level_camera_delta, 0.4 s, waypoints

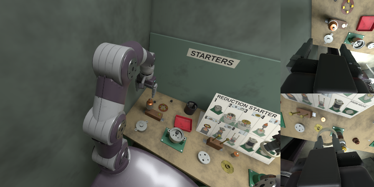R 592 549 150, 1 100 1, 100 -1 -8, 33. L 31 514 461, 0 100 0, 88 0 -48, 94. Base. Camera 794, 0 75 66, 100 0 0

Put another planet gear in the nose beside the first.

R500500500500500500539 L500500500500500500500 B516500500
